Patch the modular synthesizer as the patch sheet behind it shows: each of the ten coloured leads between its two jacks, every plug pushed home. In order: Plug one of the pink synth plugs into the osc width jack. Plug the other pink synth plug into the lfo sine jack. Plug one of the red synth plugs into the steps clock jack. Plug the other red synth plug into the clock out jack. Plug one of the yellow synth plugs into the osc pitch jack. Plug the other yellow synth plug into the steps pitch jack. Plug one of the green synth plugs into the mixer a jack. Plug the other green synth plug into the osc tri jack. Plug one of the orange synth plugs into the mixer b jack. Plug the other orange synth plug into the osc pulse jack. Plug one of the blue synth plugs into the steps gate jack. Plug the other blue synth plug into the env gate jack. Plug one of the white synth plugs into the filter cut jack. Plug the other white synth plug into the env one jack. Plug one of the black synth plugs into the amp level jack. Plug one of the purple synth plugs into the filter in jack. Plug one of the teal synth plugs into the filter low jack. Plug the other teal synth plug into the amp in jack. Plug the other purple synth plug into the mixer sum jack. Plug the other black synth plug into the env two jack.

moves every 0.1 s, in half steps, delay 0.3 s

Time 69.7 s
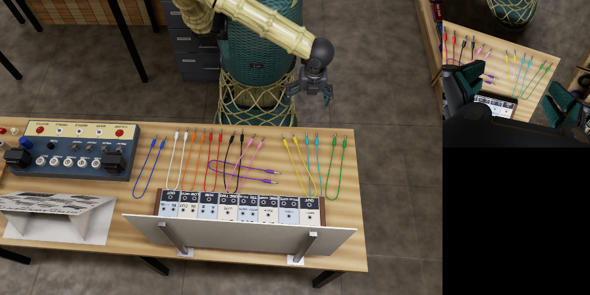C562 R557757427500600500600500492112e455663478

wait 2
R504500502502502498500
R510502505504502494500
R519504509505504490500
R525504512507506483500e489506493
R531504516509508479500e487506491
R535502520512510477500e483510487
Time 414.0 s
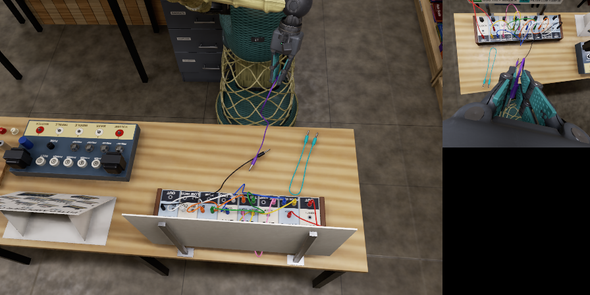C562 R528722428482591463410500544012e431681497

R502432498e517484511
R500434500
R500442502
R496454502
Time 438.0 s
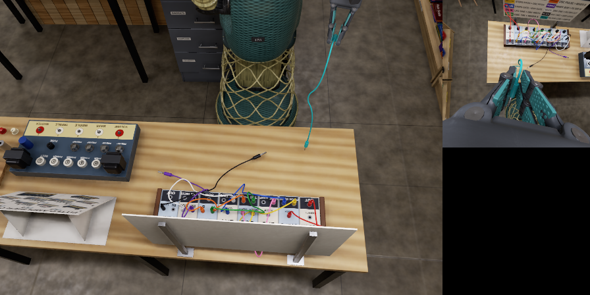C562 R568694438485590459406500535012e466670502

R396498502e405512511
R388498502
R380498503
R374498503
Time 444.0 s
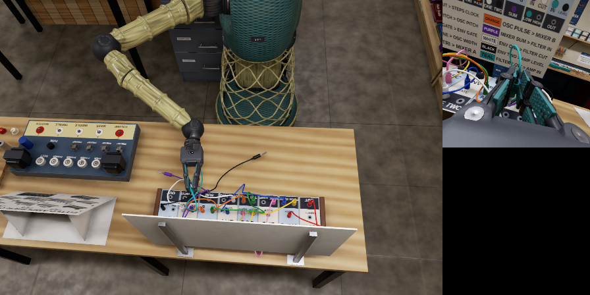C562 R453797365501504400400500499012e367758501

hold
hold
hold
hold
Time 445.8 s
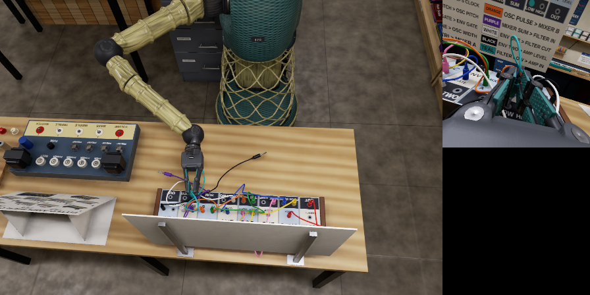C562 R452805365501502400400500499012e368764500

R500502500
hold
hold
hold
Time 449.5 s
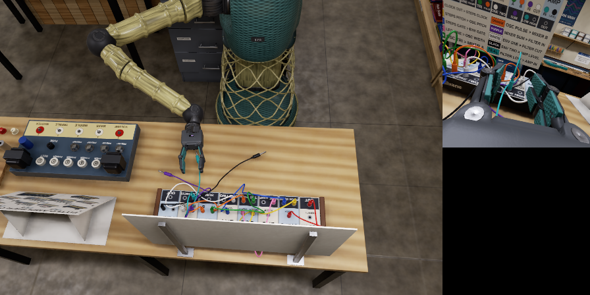C562 R452800386501503400400500499055e359762512

R501512490
R501520480
R501530464
R504534448
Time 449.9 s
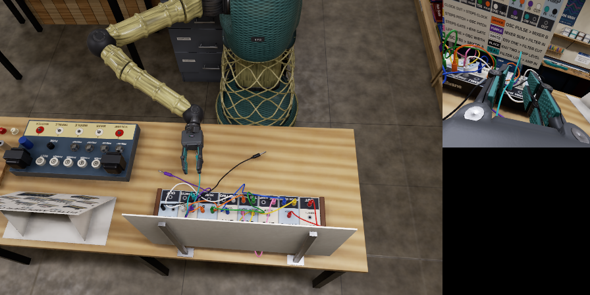C562 R452801386501503400400500499027e359762512

R503528436
R503522434
R502514444
R501506456
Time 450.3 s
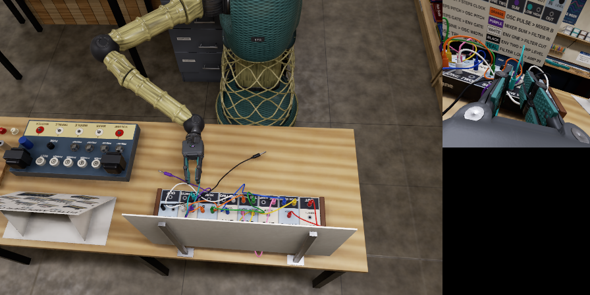C562 R452807377501503400400500499024e363765507

R500500474
R501498488
hold
hold
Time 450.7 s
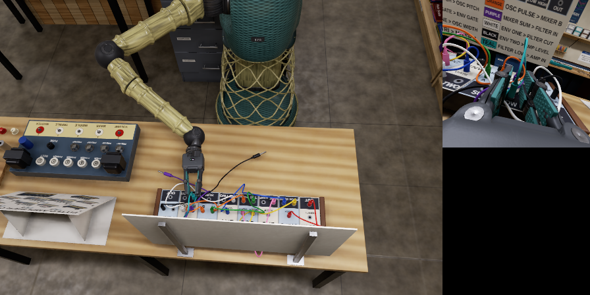C562 R452810365501503400400500499024e368766499

R500500500500500500476
hold
hold
hold
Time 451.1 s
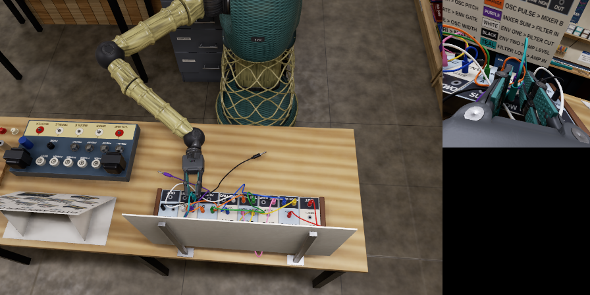C562 R452810364501503400400500499024e369766498

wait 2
R502498502
R502496502
R502490502
R500484502
R500482502
R500482502498500500500
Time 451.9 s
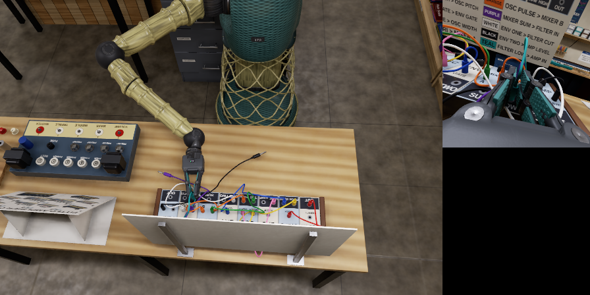C562 R452810364501503400400500499012e369766498

hold
hold
hold
hold
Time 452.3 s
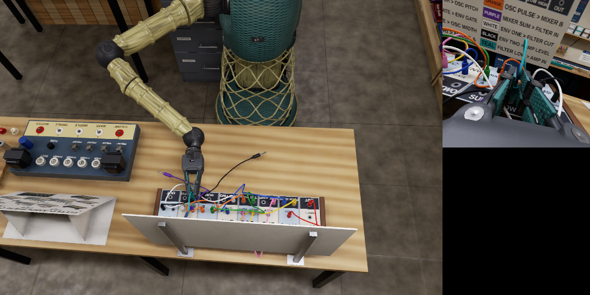C562 R452808364501504400400500499012e369765499

R502496502498500500510
R502504502498500500508
R500506506
R499504514
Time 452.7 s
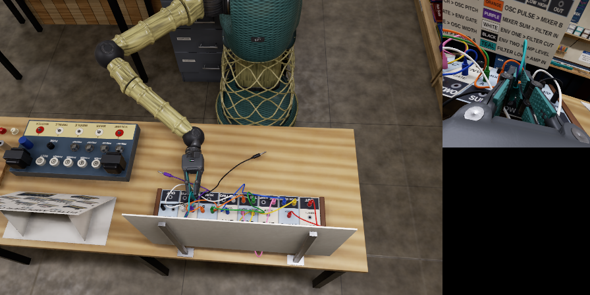C562 R452808364501503400400500499012e369765499

R500498526
R498496530
R488498523
R473498510
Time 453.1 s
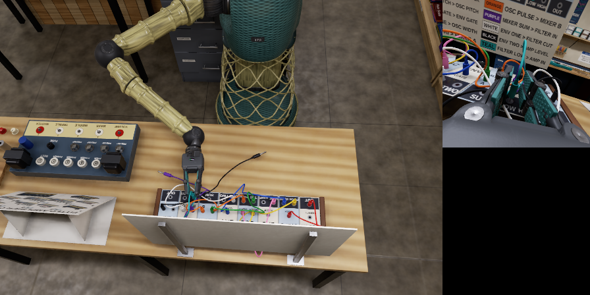C562 R452808366501503400400500499022e368766500

R462500503
R464502501502500500500
R478510500508500499500
R492516497512500501500
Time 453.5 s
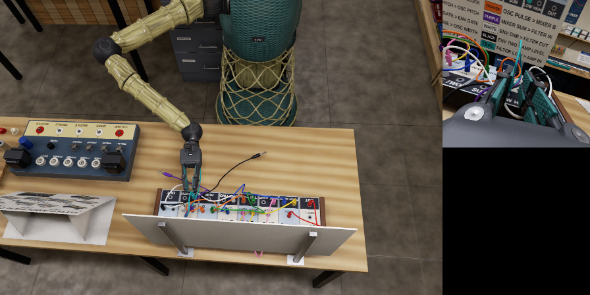C562 R449808370501503400400500499020e365765504

R500518494512500501500
R501516492510500501500
R501508482506500500500
R502502470
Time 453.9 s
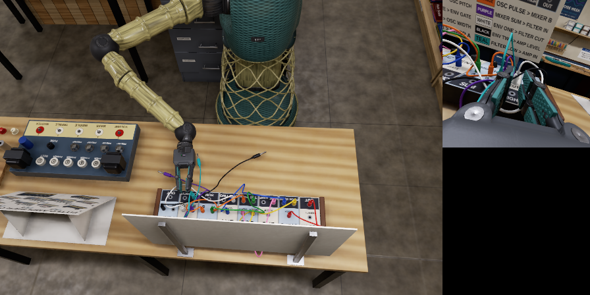C562 R444810370501507400400500499020e362764507

R503500466502500500500
R502500468
R500496478
R501494490498500500500
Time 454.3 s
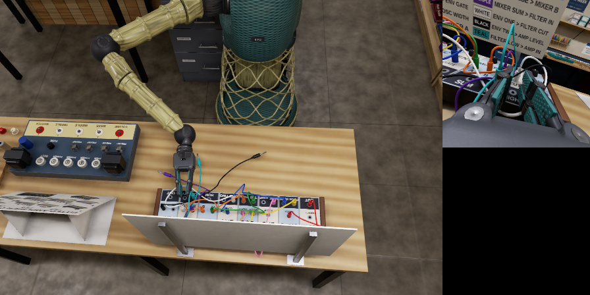C562 R444812366501512401400500499020e364763504

R502486498490500501500
R500480504486500501500
R501480512488500501500
R499484520490500499500
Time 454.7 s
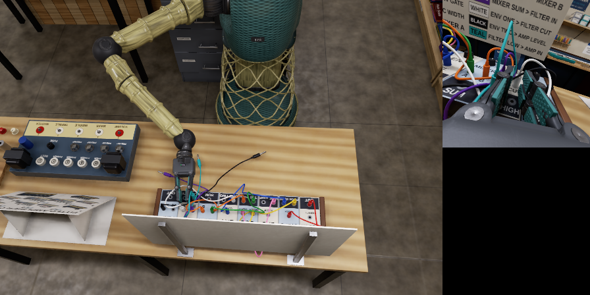C562 R444812361501512401400500499020e367763501

R501492540
R500498554
R504498548
R510500531
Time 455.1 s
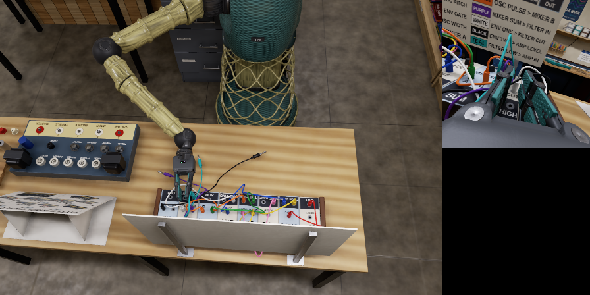C562 R444808363501504400400500499020e365765503

R529500514
R542500503
R540500499
R526500500
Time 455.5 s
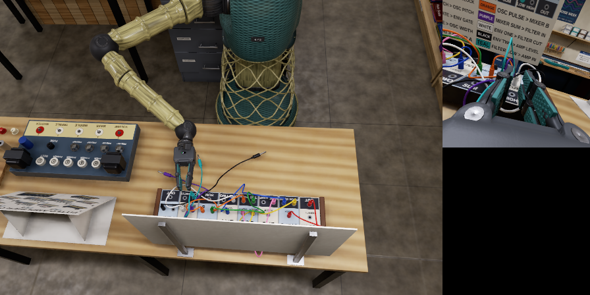C562 R445808373501503400400500499020e361766508

R512498501
hold
hold
hold
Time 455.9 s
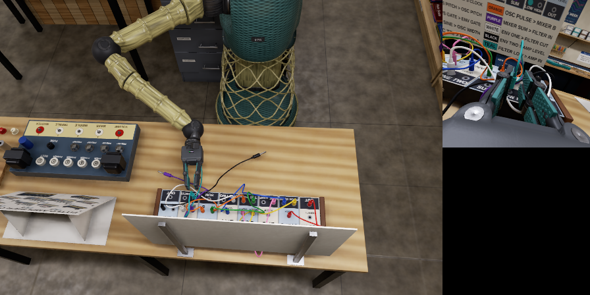C562 R452808373501503400400500499020e364766504

hold
R502498500
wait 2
R502500502
hold
R502500500500500500504
R502500496
R501500492
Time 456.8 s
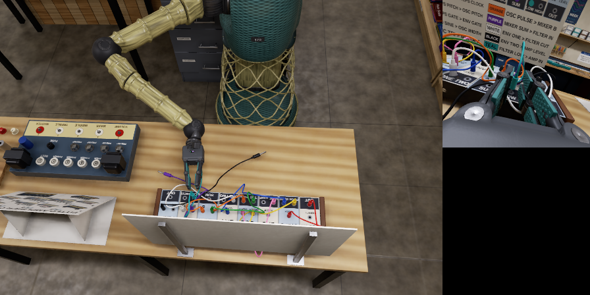C562 R453808373501503400400500499020e365765504

R501500482
R500500474
R500502468
R502502470
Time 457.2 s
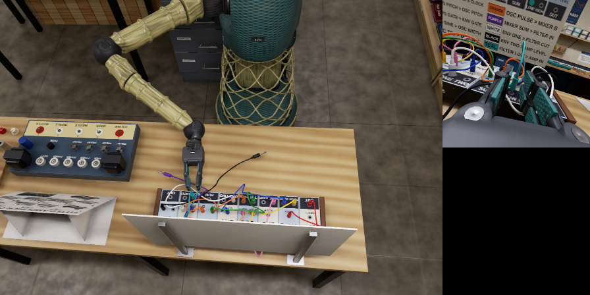C562 R453808372501503400400500499024e365766503

R503502480
R501500490
hold
hold
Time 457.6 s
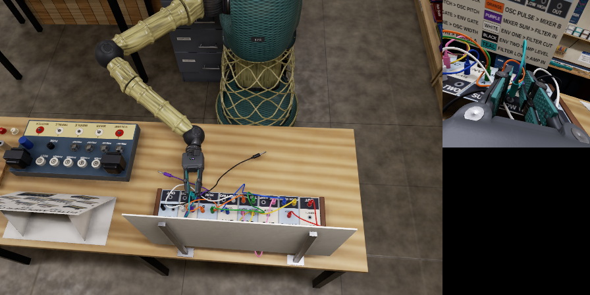C562 R453808365501503400400500499024e368766500

R502500500500500500476
hold
hold
hold
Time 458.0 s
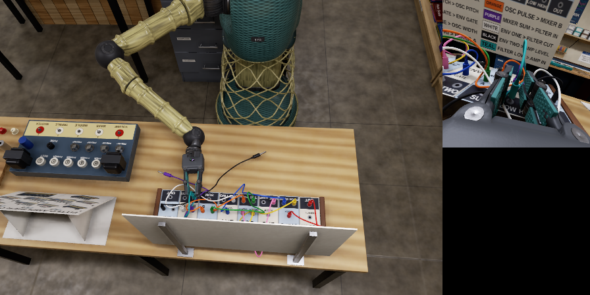C562 R453808365501503400400500499024e369766499

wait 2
R502502502
R502506502
R502512502
R502516500
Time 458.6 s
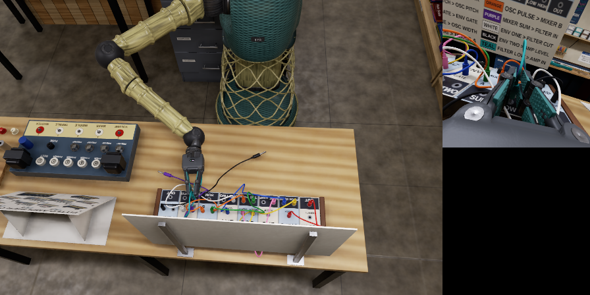C562 R453808364501503400400500499012e369766499

R502520500
R502524500
R500528500
R500532500
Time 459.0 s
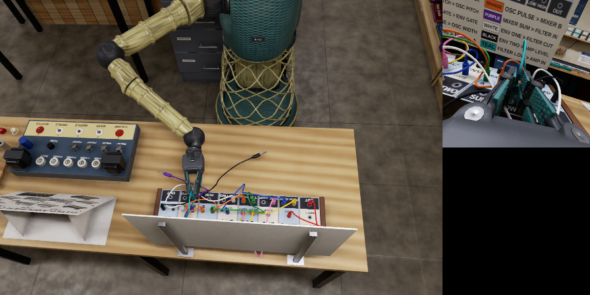C562 R453809365501502400400500499012e369766498

R502534500
hold
hold
hold
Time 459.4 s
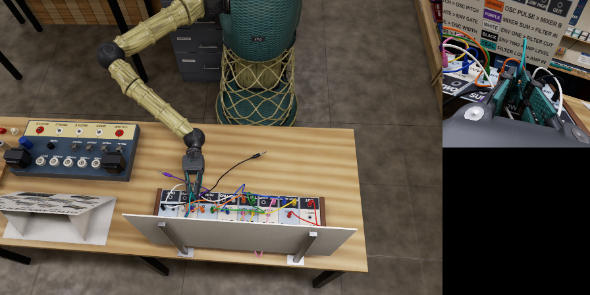C562 R453811364501501400400500499012e369768498

hold
R502514502
R502518502
R502522502
R502524500
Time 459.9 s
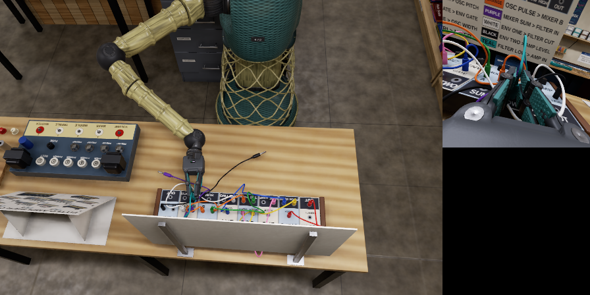C562 R453812364501501400400500499012e369768498

R502526500
hold
hold
R502514500506500502510
R502504502506500502508
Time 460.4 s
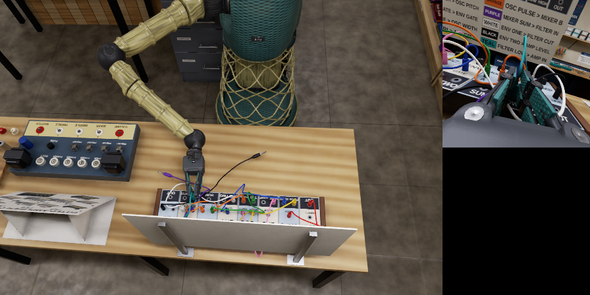C562 R453812364501500400400500499012e369769498

R501500508
R503496518502498500500
R503494540
R501490562
R500484576
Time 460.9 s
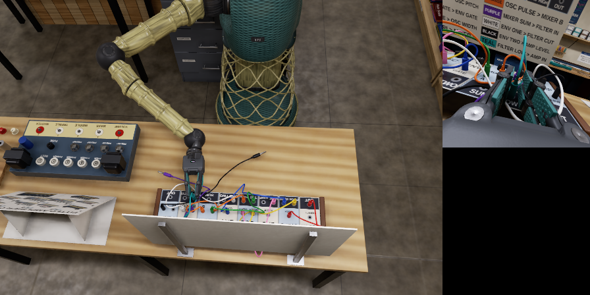C562 R452812365501502400400500499020e369768498

R500476576500500500513
R500464556
R500458534500500500529
R501466516
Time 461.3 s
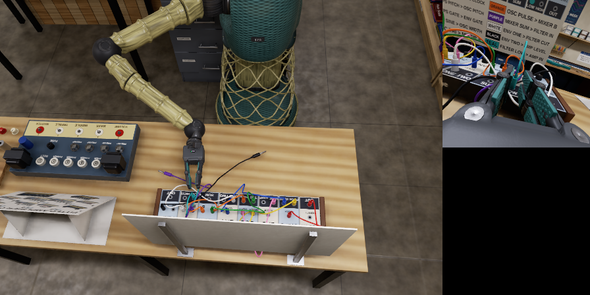C562 R452809377501503400400500499020e364767505

R502478504
R502490500
hold
hold
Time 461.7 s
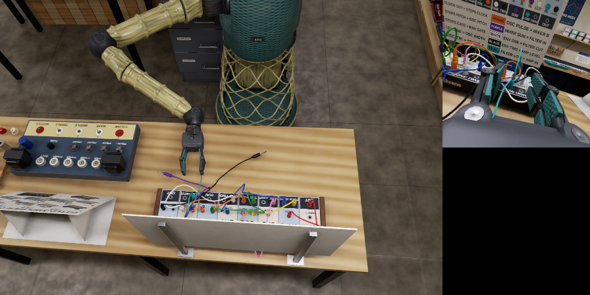C562 R452802386501503400400500499055e360763511

R500492500
R502482500
R502466504502500500500
R503454508508500499500
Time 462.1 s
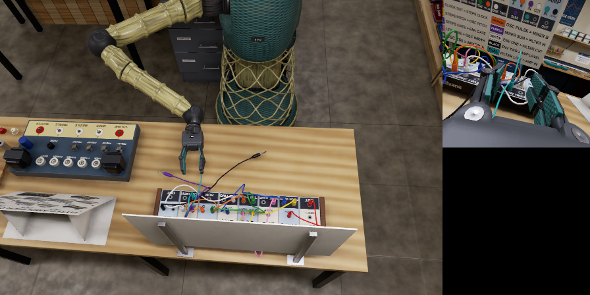C562 R452801386501503400400500499055e360763512

R501462520522498500500
R504478534534496502500
R505492544544496503500
R508502550552496502500e500432528
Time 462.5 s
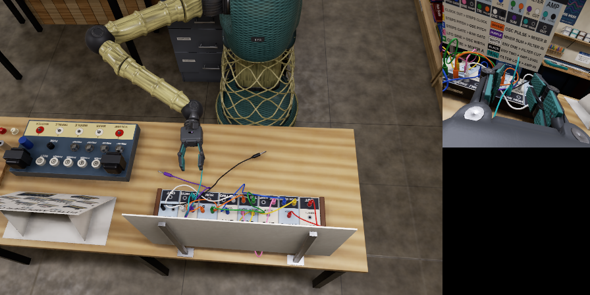C562 R452793387501507400400500499055e359759513

R512504549554496502500
R511504547554496502500
R511502543554496504500
R510502533554496504500e525440492
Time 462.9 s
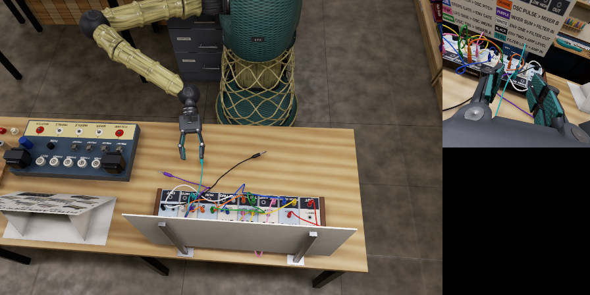C562 R453792397504540408400500496055e357745520

R508502523556496504504e528458478
R507504514561496506500e537460463
R509506507563496505506e550460448
R510508503563494507500e558468438
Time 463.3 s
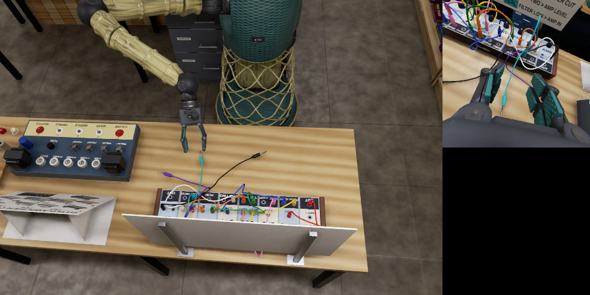C562 R455793405505572430400500493055e361731522

R510516501563494507507e561480429
R508538501559496508500e559498426
R506562502551496506500e553514428
R504582502534498505500
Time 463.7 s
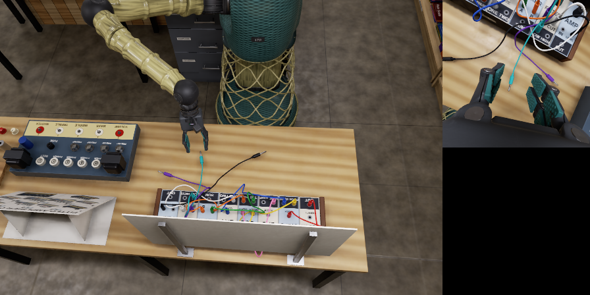C562 R457794407504595469401500489061e370724512

R502588500520500505500
R500578500
R500564500
R500540502500500500500
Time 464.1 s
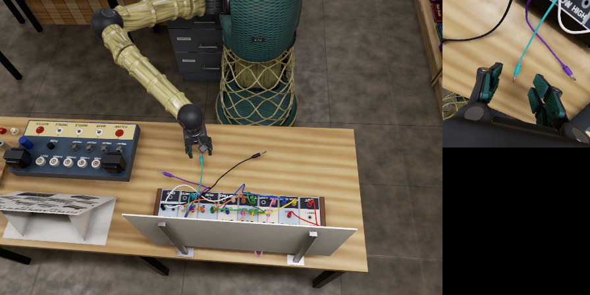C562 R458808408500600500401500486062e381726498

R502520502
hold
R500500500
hold
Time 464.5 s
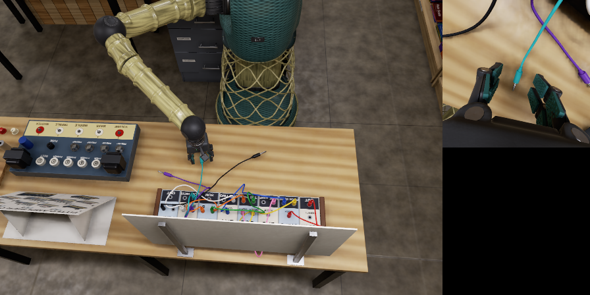C562 R458820408500600503401500486062e382731494

hold
R502500500500500500466
R502502496
R499504492
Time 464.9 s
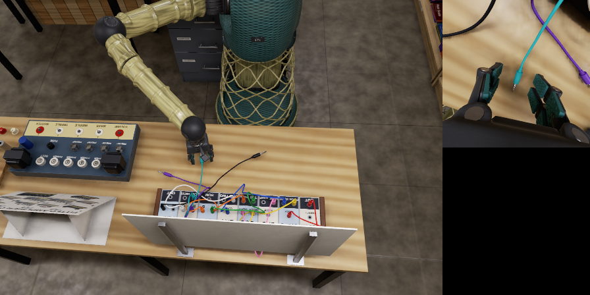C562 R458821407500600503401500486062e382731494

R499506490
R499506492
R499506492
R499508492
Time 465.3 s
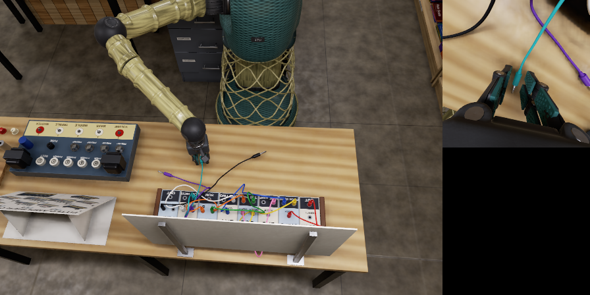C562 R458821406500600503401500486028e383732493

R499508492
R500508494
R500508494
R500510496
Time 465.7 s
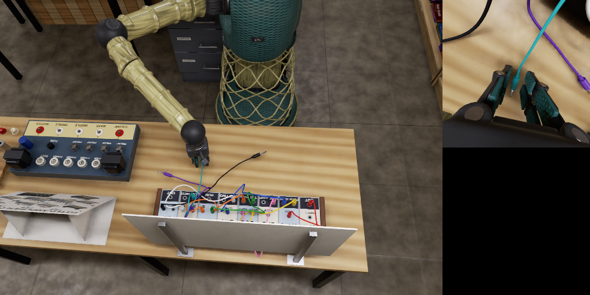C562 R457823405500600503401500487028e383733492

R500510498
R500510500
R502510500
R502510500
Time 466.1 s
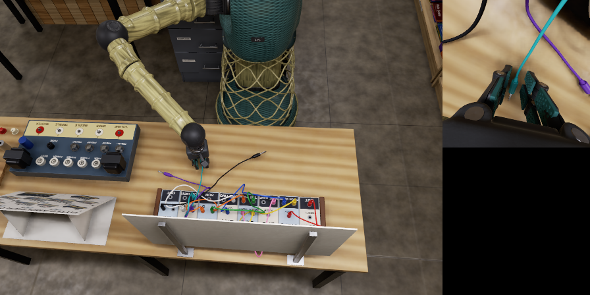C562 R457825403500600503401500486028e384734491

R500510500
R500510502
R500500500
hold
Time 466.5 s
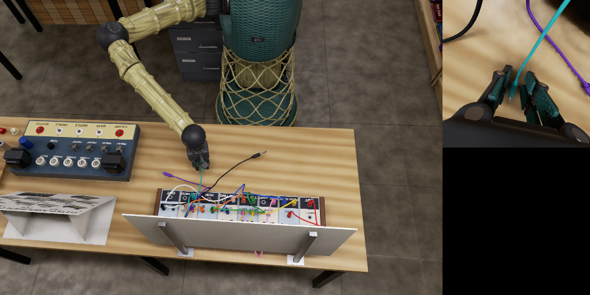C562 R457827403500600503401500486028e384734490

hold
R502500502
hold
hold
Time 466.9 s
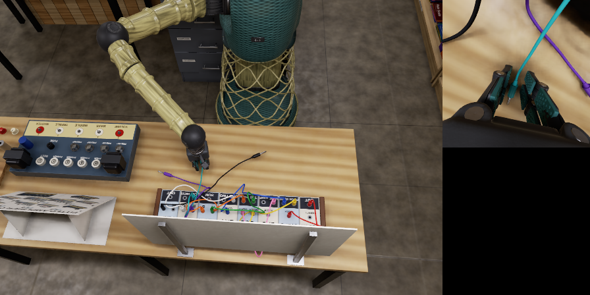C562 R457827403500600503401500486028e384735490

R500500500500500500472
hold
hold
hold
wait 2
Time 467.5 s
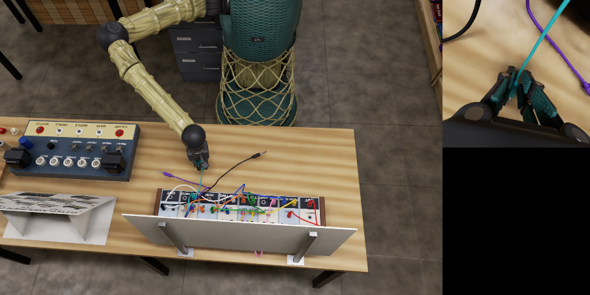C562 R457828403500600503401500486012e384735490

R502492502
R502480502
R500452500
R500422500
R496392494494500498500
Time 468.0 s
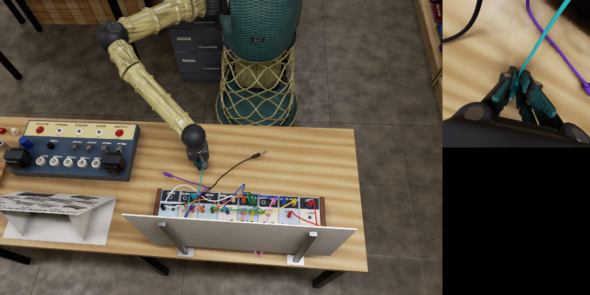C562 R457827403500600503401500486012e384734490

R489378487488502499500
R476384470476504498500
R465404454462504497500
R454436441449504494500
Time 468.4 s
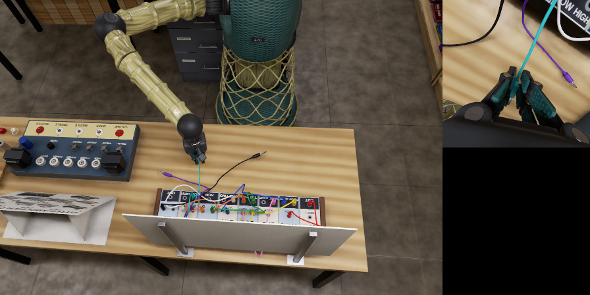C562 R456808402500600499401500487012e383728494

R447466434441504492500e444522554
R445486428439504494500e443536548
R445496428437506495500
R455498429437506495500
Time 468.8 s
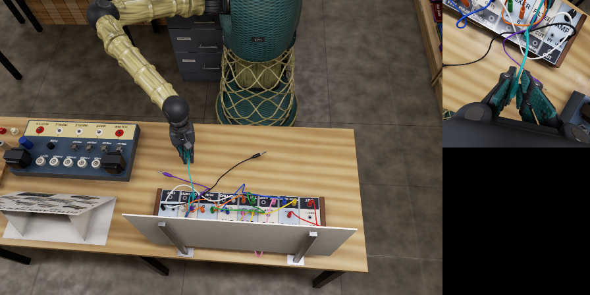C562 R448790392503595470401500490012e377722504

R465498430438506497500
R477498435442504498500
R488500443448502498500
R496500446452502498500
